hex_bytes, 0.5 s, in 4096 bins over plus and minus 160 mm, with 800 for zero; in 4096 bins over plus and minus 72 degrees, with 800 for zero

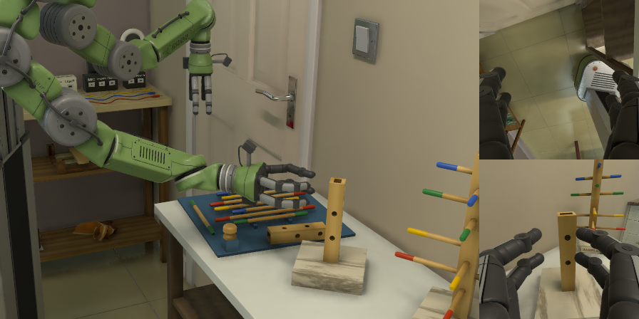R 151 531 1266, 96 -1 -27, -27 2 -96, 41, tips 19 -28 146, 18 29 146, -18 29 146, -18 -29 147. L -101 524 1868, 0 100 0, 14 0 -99, 126, tips 18 74 147, 18 -74 147, -18 -74 147, -18 74 147. Base. Camera 712, 1 35 94, 100 -3 0

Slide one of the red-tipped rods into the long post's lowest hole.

6ED68666F5B774BA44D7780086C8098007808018007808018008897FF8067FC804800800800000800800800800800800800800800800800800800800800
